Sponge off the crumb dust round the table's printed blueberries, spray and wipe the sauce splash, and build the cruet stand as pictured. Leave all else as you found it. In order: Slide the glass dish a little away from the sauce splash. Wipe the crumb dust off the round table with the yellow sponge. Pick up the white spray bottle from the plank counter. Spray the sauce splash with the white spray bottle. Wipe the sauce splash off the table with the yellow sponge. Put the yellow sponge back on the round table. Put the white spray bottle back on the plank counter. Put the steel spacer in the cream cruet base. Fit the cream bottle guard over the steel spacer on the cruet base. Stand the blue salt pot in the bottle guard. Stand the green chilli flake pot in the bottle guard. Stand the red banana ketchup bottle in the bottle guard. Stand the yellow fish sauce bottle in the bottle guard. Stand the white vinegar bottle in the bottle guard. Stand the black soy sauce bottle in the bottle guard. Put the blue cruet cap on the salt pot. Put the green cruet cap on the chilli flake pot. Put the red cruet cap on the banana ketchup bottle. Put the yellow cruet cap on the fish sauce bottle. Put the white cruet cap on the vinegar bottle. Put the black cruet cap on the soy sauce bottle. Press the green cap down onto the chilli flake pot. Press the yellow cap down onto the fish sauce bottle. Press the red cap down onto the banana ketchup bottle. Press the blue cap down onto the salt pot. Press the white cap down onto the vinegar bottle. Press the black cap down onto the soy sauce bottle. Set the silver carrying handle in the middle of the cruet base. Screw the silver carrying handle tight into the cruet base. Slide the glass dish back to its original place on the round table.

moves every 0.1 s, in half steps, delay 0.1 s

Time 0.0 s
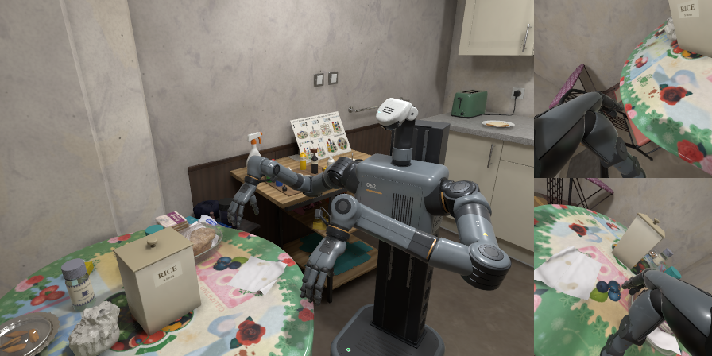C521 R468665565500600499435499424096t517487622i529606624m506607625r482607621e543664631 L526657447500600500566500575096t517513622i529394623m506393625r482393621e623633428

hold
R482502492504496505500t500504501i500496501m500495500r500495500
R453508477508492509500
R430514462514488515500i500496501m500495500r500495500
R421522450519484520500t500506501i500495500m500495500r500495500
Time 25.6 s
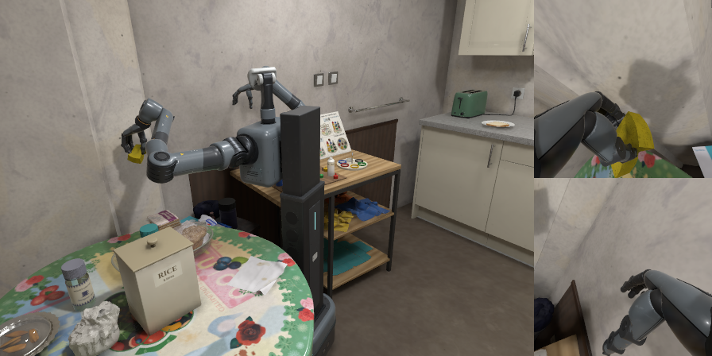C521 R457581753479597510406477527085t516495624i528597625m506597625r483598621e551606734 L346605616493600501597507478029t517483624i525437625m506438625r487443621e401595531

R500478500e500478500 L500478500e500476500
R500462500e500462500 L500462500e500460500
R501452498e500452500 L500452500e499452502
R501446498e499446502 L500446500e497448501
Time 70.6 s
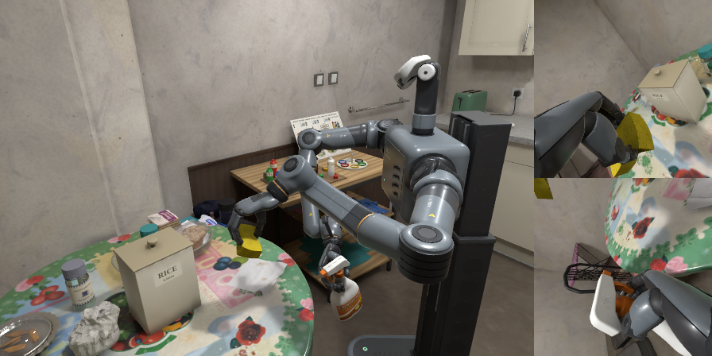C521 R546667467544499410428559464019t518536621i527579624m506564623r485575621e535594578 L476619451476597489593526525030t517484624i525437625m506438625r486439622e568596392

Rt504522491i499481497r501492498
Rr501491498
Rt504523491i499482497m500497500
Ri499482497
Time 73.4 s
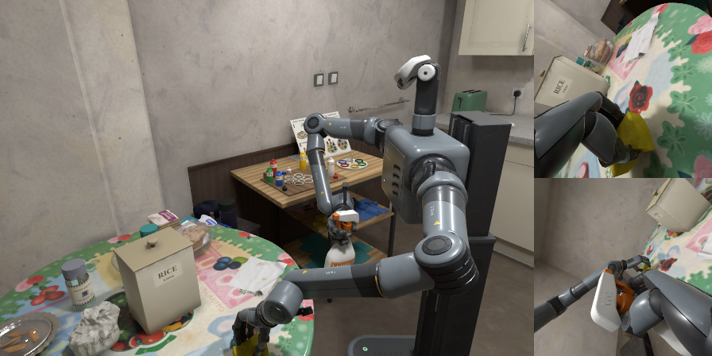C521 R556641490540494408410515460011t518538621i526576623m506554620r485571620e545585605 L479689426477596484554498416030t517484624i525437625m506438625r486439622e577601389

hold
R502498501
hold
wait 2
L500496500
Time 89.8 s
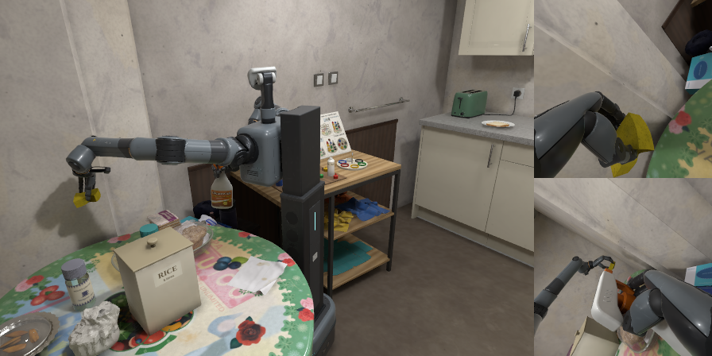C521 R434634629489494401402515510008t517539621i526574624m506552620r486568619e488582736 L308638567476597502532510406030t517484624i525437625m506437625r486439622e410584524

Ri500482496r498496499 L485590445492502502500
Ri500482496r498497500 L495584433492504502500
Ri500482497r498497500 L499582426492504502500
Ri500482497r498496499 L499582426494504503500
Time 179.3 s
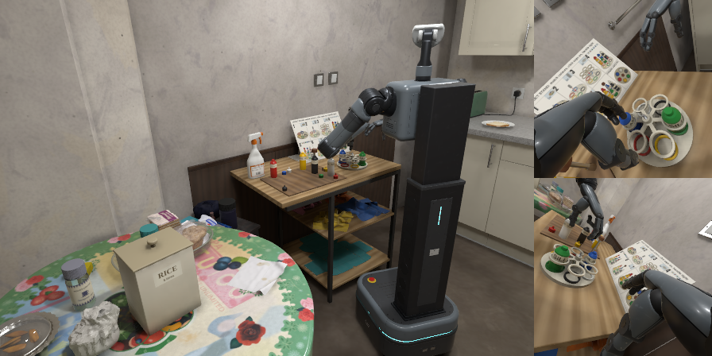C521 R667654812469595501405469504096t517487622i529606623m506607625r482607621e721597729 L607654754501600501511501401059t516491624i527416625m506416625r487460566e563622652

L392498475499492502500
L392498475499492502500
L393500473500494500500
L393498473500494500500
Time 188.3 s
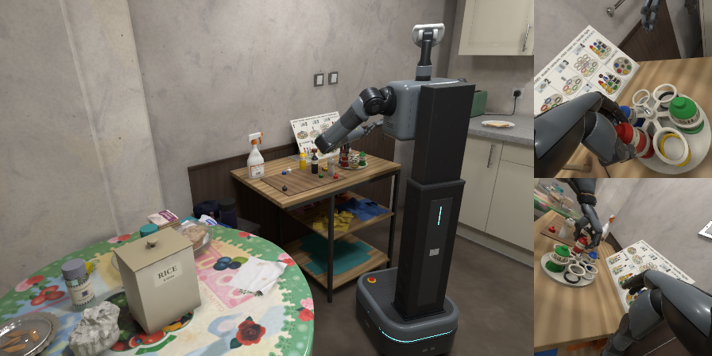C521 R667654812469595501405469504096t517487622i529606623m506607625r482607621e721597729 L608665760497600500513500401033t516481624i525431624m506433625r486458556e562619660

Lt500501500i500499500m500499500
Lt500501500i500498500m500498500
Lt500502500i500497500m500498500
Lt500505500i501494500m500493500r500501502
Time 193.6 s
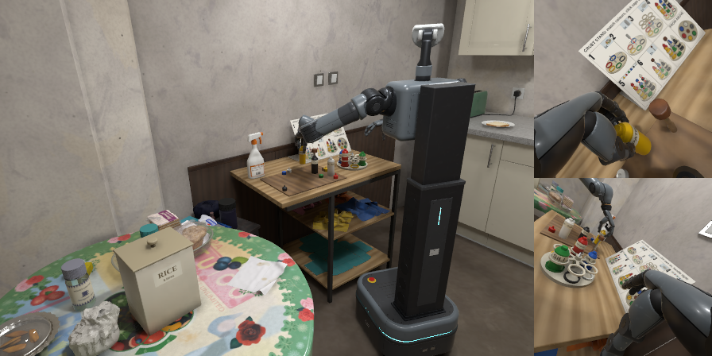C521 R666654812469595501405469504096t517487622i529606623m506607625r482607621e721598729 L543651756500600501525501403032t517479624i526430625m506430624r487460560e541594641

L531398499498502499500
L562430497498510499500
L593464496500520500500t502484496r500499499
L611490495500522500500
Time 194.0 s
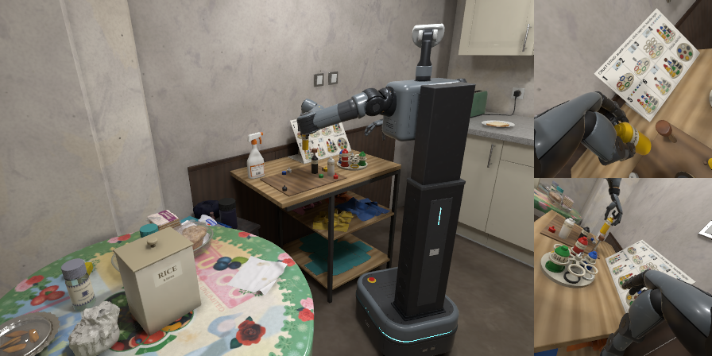C521 R667654812470595501405469504096t517487622i529606623m506607625r482607621e721598729 L552633755500600500520500402032t517479624i526430625m506430624r487459557e540589642

L614502494500522500500
L614504494500520500500
L613504496498520499500
L611506495498520499500
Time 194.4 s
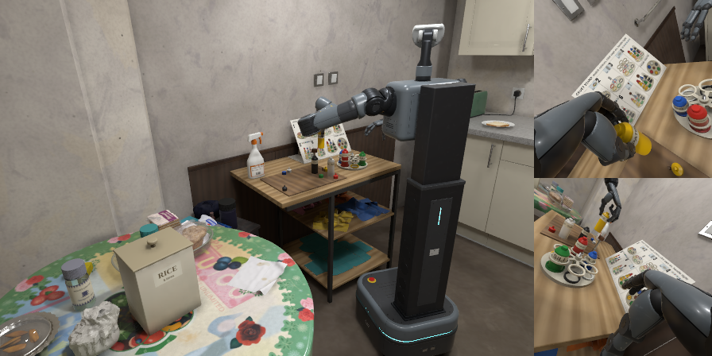C521 R667654812470595501405470504096t517487622i529606623m506607625r482607621e721598729 L580633754500600500502500400032t517479623i526430625m506430624r487458557e542594647

L614506494500520500500
L613504496500520500500
L611504495500520500500e525522549
L611508495500522500500
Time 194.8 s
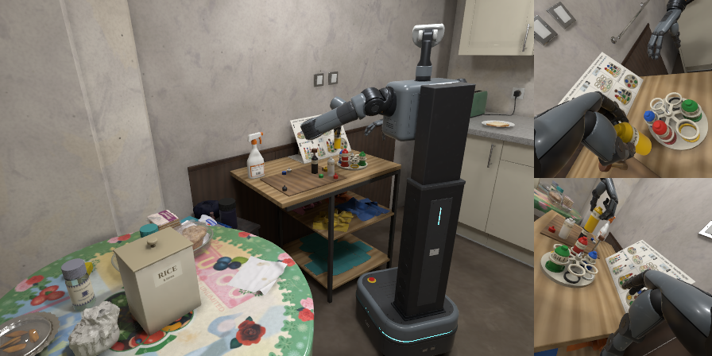C521 R667654812470595501405470504096t517487622i529606623m506607625r482607621e721598729 L601634753499600500489500401032t517478623i526430625m506430624r487458557e547601657

L607516495500520500500
L578544497500514500500
L548572497499508497500
L520574498499504497500
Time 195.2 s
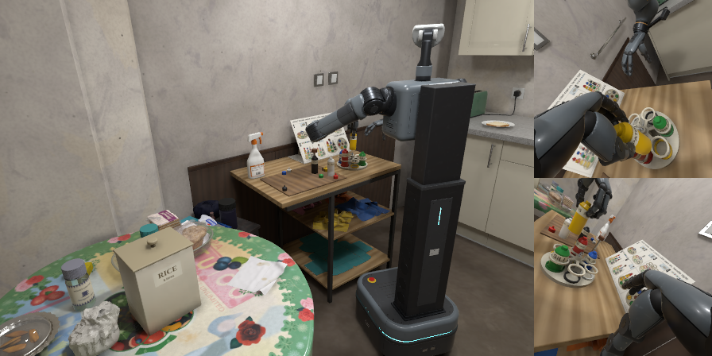C521 R667654812469595501405469505096t517487622i529606623m506607625r482607621e721597729 L622643752499600500476500403032t517478623i526430625m506430624r487458557e554608663

L504558498
L498534499
L500516500
L500504500
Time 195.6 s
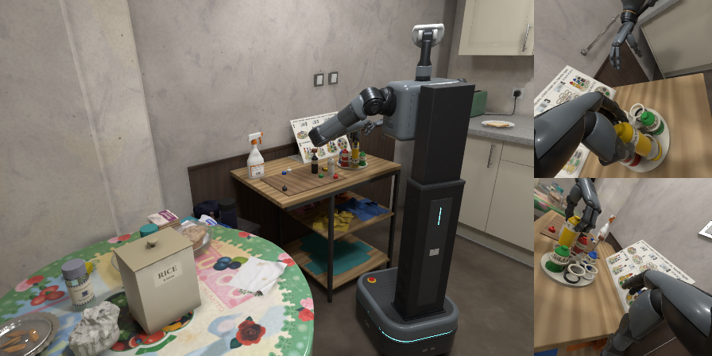C521 R667654812470595501405470504096t517487622i529606623m506607625r482607621e721597729 L622652752500600500476500403032t517478623i526430625m506430624r487458557e555611661

hold
hold
L498508499501500498500
L497518501
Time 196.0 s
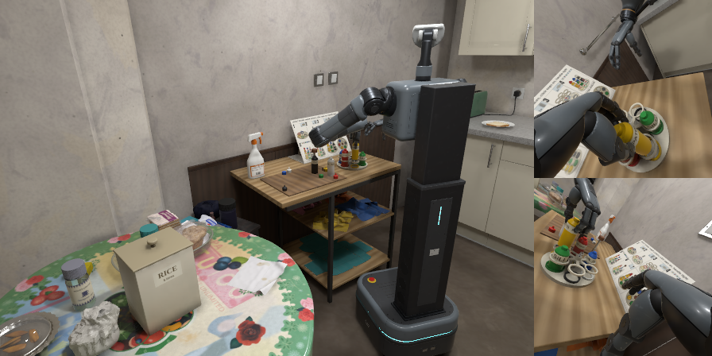C521 R667654812469595501405469504096t517487622i529606623m506607625r482607621e721597729 L622653752500600500476500403032t517478623i526430625m506430624r487458557e555611661

L500526500501500498500
L500528500
L500534500
L500534500
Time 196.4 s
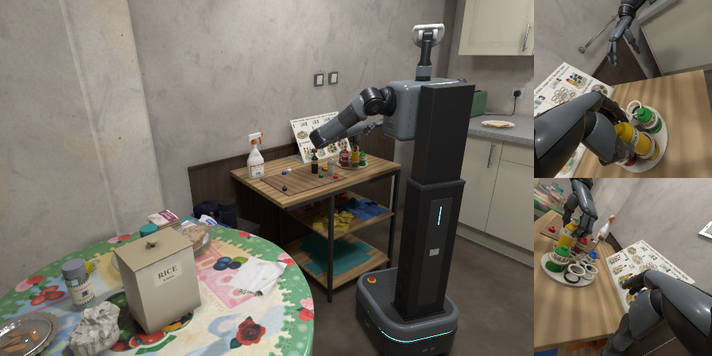C521 R667654812469595501405469504096t517487622i529606623m506607625r482607621e721597729 L622659752501600500476501403032t517478623i526430625m506430624r487458557e557613659

L501534498
L501528498
L500516500
hold
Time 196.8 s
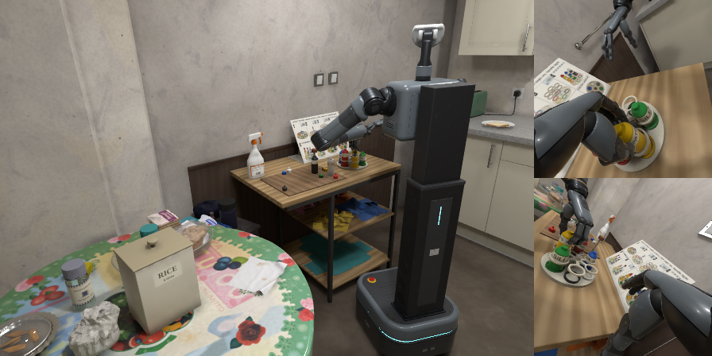C521 R667654812469595501405469504096t517487622i529606623m506607625r482607621e721597729 L622665752501600500476500403032t517478623i526430625m506430624r487458557e558615658

hold
hold
Lt501492499i500504499m500504499
Lt499500500i500501500m500501500
Lt500501500i500499500m500499500
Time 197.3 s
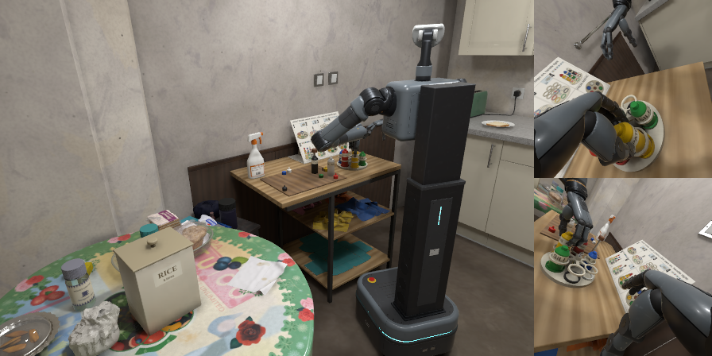C521 R667654812469595501405469504096t517487622i529606623m506607625r482607621e721597729 L622665752501600500476501403034t516480624i526430625m506430625r487458557e558615658

Lt500501500i500498500m500498500
Lt500501500i500497500m500497500
Lt500502500i500497500m500497500
Lt500508500i501492500m500492500r500501504
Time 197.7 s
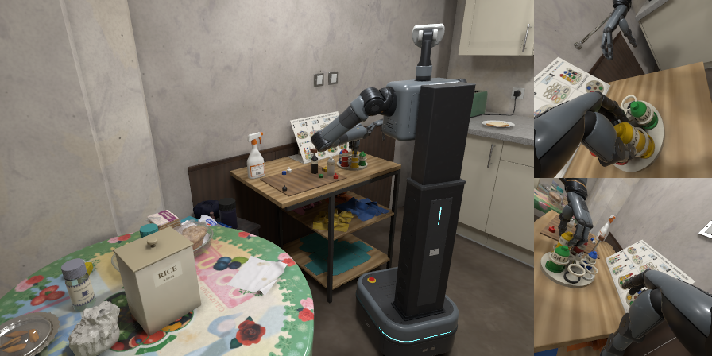C521 R667654812469595501405469504096t517487622i529606623m506607625r482607621e721597729 L622665752501600501476501403039t516482624i526426625m506426625r487458557e558615658

Lt500510500i501489500m500489500r500502506
Lt500508500r500502506
Lt500504500r500501506
hold
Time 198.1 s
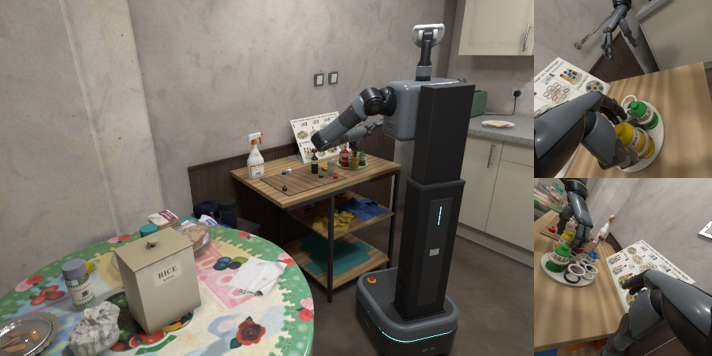C521 R667654812469595501405469504096t517487622i529606623m506607625r482607621e721597729 L622665752501600501476501403058t516491624i527416625m506417625r487460563e558615658

Lr500500503
hold
L500498500
L498478499
L498448499e485478510
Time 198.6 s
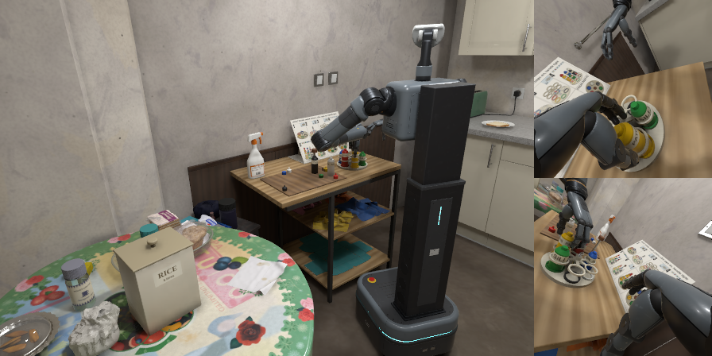C521 R667654812469595501405469504096t517487622i529606623m506607625r482607621e721597729 L622664752501600500476501403059t516491624i527416625m506416625r487460566e558615658

L483438486500496500500e472470496
L451452465500490500500
L425478445500484500500
L413498438499482502500
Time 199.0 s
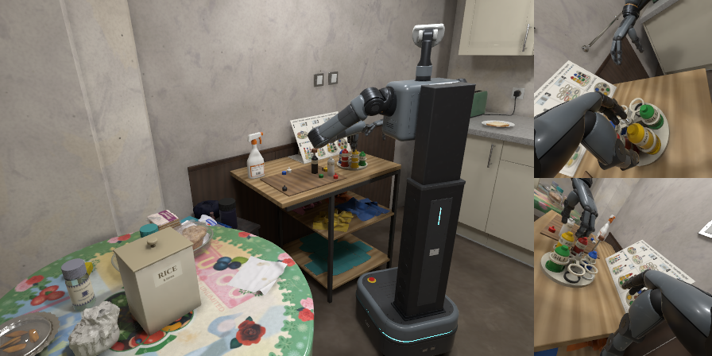C521 R667654812469595501405469505096t517487622i529606623m506607625r482607621e721597729 L615654748501600501481501402059t516491624i527416625m506416625r487460566e550608651

L410508436497482501500
L410512436497482501500
L413512438499482502500
L418512441500482500500
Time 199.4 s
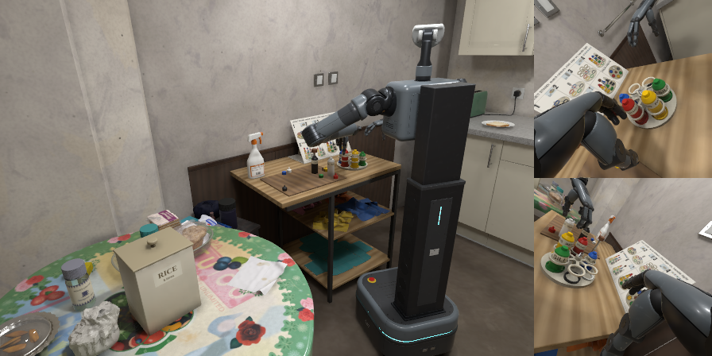C521 R666654812469595501405469504096t517487622i529606623m506607625r482607621e721597729 L596655734501600500494500400059t516491624i527416625m506416625r487460566e543599632

L428510449500486500500e484440435
L446506462499490502500e490452457
L465504477499492502500e495468476
Le497486489
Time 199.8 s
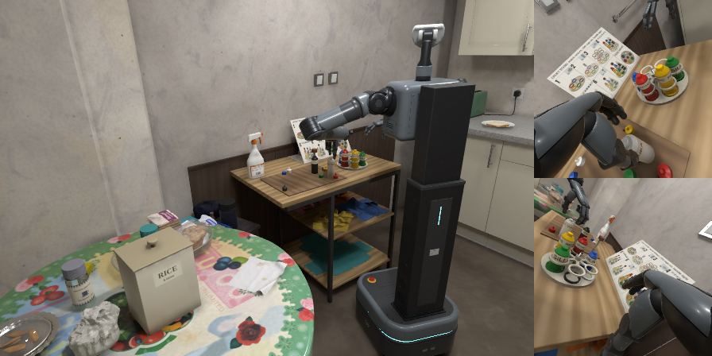C521 R667654811469595501405469504096t517487622i529606623m506607625r482607621e721597729 L582657724500600500504500400059t516491624i527416625m506416625r487460566e541588621

L497502498
hold
hold
L500518500t500495500i500504500m500505500
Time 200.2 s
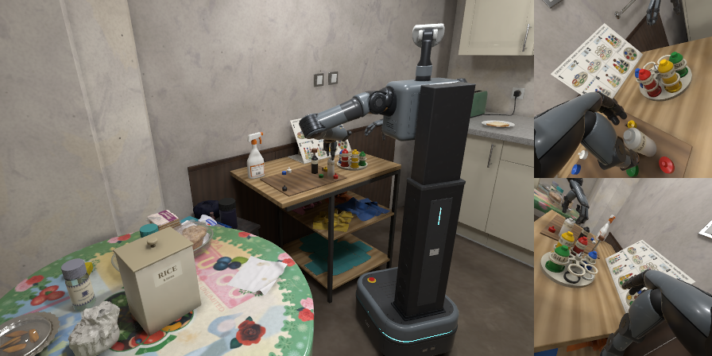C521 R667654812469595501405469504096t517487622i529606623m506607625r482607621e721597729 L581657723500600500505500400059t516491624i527416625m506416625r487460566e541588621

L499538502
L497544501i500504500m500505500
L497538501t500496500i500505500m500505500
L500522500t500496500i500505500m500505500
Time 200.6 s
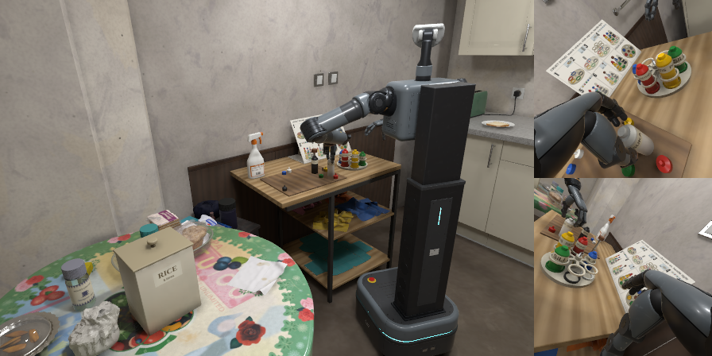C521 R667654812470595501405469505096t517487622i529606623m506607625r482607621e721597729 L580664724500600500505500400050t516487624i527420625m506421625r487460566e543594621

Lt500496500i500505500m500505500
Lt500496500i499506500m500505500
L500500500t500496500i499506500m500505500
Lt500496500i499506500m500506500
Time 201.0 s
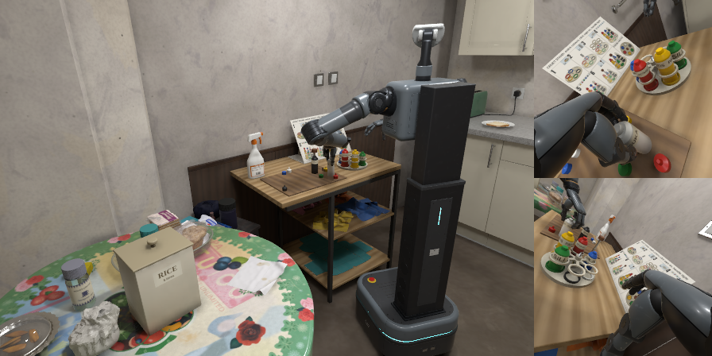C521 R667654812469595501405469505096t517487622i529606623m506607625r482607621e721597729 L581666724500600500505500400037t516482624i526428625m506428625r487460566e543595621

Lt500495500i499506500m500506500
Lt500497499i500502499m500501499
Lt501491498i500504498m500503498r500499499
Lt501484497i500507498m500505498r500500497
Lt502483497m500507498
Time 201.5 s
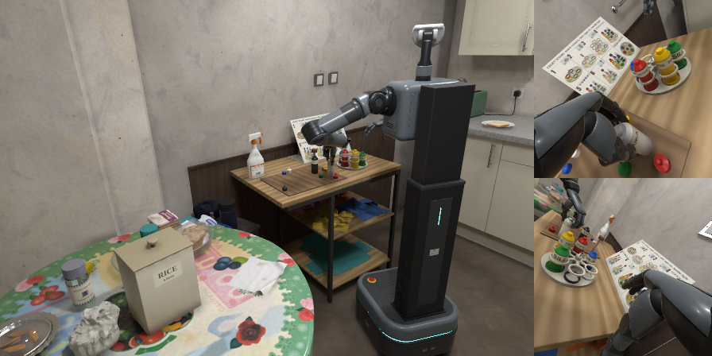C521 R667654812469595501405469504096t517487622i529606623m506607625r482607621e721597729 L580666724500600500505500400034t517480623i526430624m506431624r487460566e543595621

L500494500i499509499r500500497
L501468498m500508498r500500497
L501438498t501485497i499510498r500500497
L500414500r500500497
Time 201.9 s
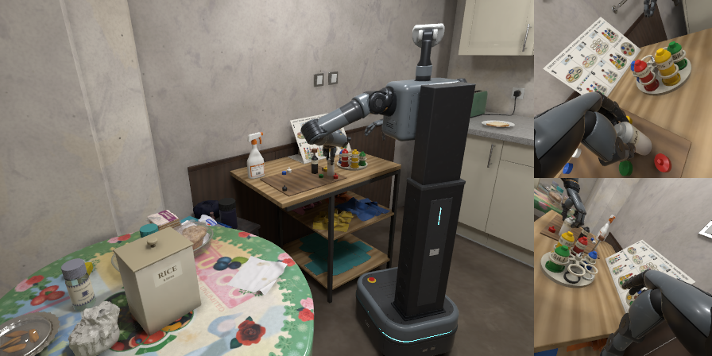C521 R667654812470595501405469504096t517487622i529606623m506607625r482607621e721597729 L580662724500600500505500400032t517479624i526430625m506431625r487460562e541590620

L502402501
L512398511i499509498r500499497
L520410525
L533436551
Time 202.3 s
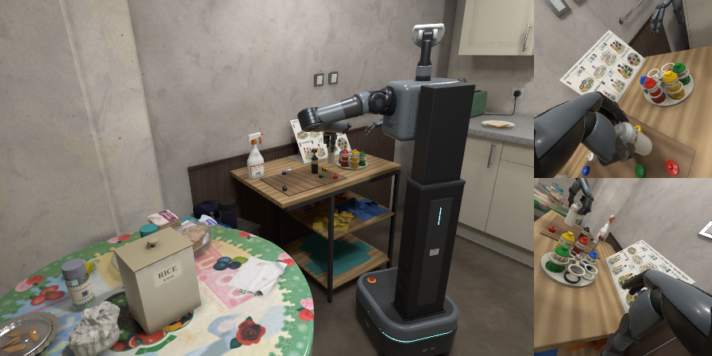C521 R667654811469595501405469504096t517487622i529606623m506607625r482607621e721597729 L582640726500600500505500400032t516479624i526430625m506431625r487459558e538578624

L546464573r500499499
L555486585
L558496587
L560498588
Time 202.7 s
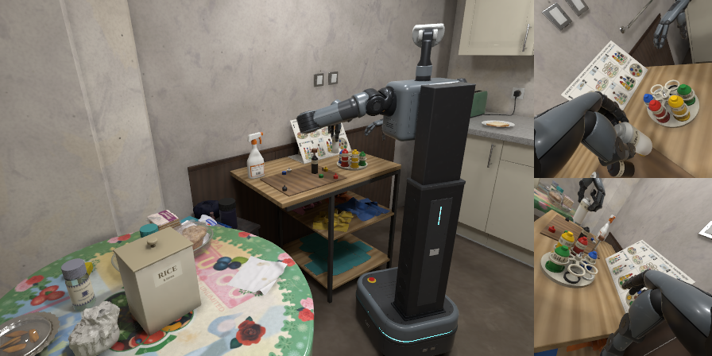C521 R666654812470595501405470505096t517487622i529606623m506607625r482607621e721597729 L593635743500600499505499400032t516479624i526430625m506431625r487458557e541593645

L561498586
L559498585
L557498586
L557498586
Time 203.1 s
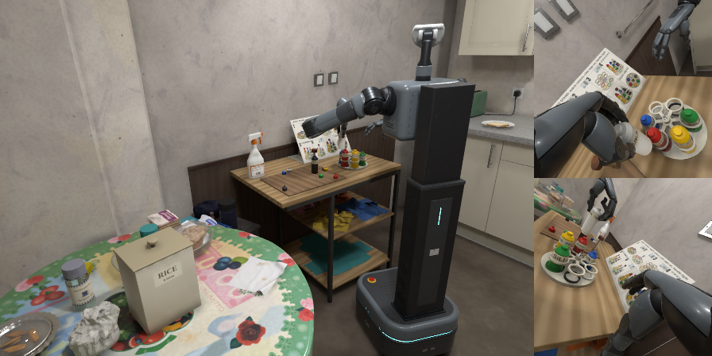C521 R667654812470595502405470505096t517487622i529606623m506607625r482607621e721597729 L606635762500600499505499400032t516479624i526430625m506431625r487458557e551601667

L557500586
L556506583e558498580
L552516578
L535544555
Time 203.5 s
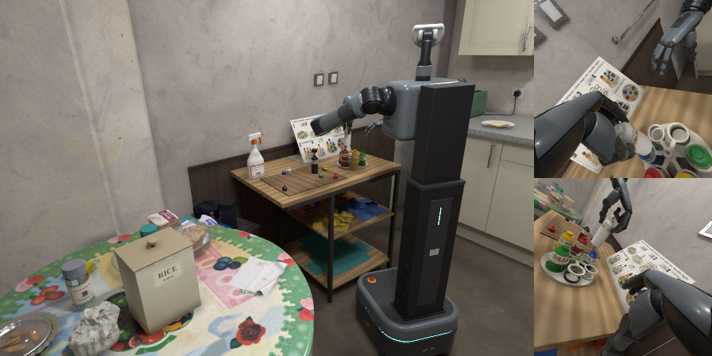C521 R667654812470595501405469505096t517487622i529606623m506607625r482607621e721597729 L619637779499600499505499400032t516479624i526430625m506431625r487458557e564601684

L517570531
L503572511
L497554501
L495532497
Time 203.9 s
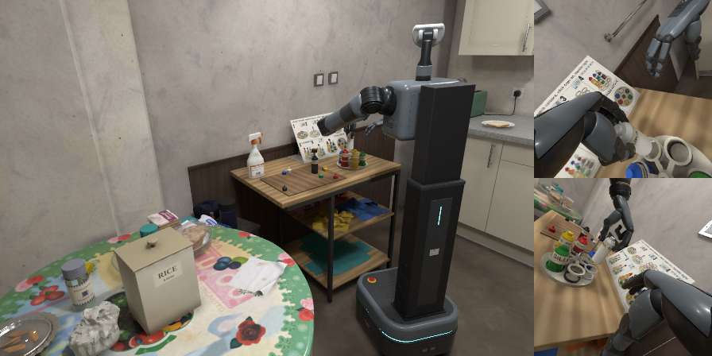C521 R667654812470595501405469505096t517487622i529606623m506607625r482607621e721597729 L621649784499600499504499400032t516479624i526430625m506431625r487458557e569606685

L498514499
L500504500
hold
hold
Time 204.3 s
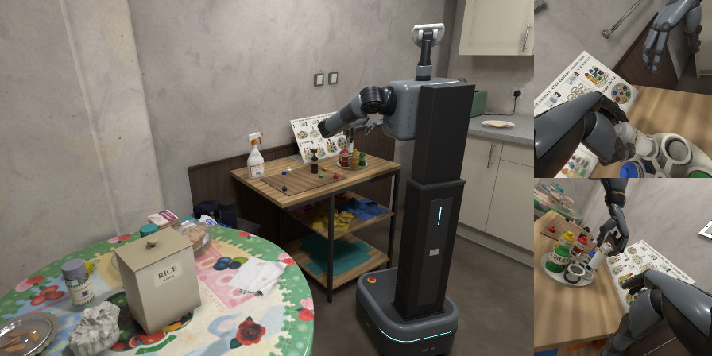C521 R667654812469595501405469504096t517487622i529606623m506607625r482607621e721597729 L621652784500600500505500400032t516479624i526430625m506431625r487458557e569607684

hold
L499508497
L499516497501500498500
L499520497
L501520498
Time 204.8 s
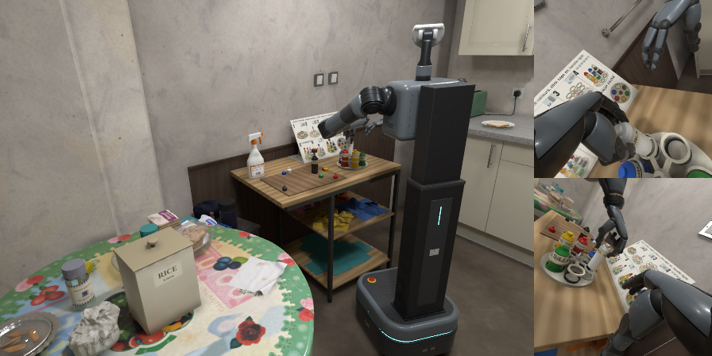C521 R667654812469595501405469504096t517487622i529606623m506607625r482607621e721597729 L621655783500600500505500400032t516479624i526430625m506431625r487458557e569608683

L501524498
L500528500
L500528500
L500526500
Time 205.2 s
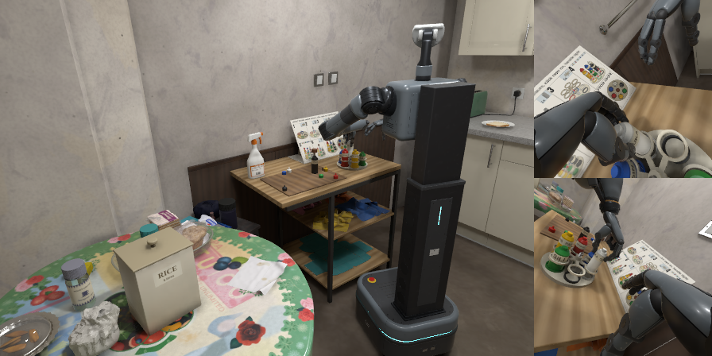C521 R667654812469595501405469504096t517487622i529606623m506607625r482607621e721597729 L621661783500600500505500400032t516479624i526430625m506431625r487458557e571610683

L500524500e502502501
L500522500
hold
hold
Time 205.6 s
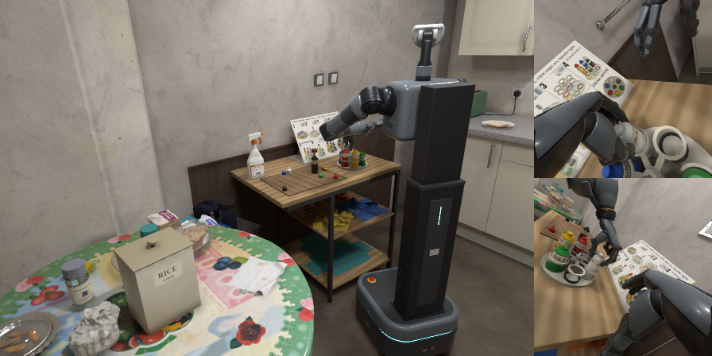C521 R667654812469595501405469504096t517487622i529606623m506607625r482607621e721597729 L621665783500600500505500400032t516479624i526430625m506431625r487458557e571610683

hold
L498500499t501488498i500507498m500505498r500499499
Lt500496499i500502499m500502499r500499500
Lt500501500i500499500m500499500r500501500
Lt500501500i500499500m500499500r500501501
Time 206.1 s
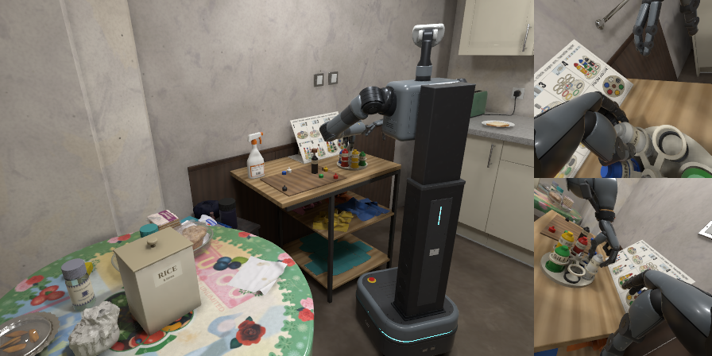C521 R667654812469595501405469504096t517487622i529606623m506607625r482607621e721597729 L621665783500600500505500400033t516480624i526430625m506431625r486457557e571611683

Lt500501500i500498500m500498500
Lt500502500i500498500m500498500
Lt500505500i501493500m500492500r500500501
Lt500510500i501489500m500488500r500501505
Li501489500m500489500r500502506
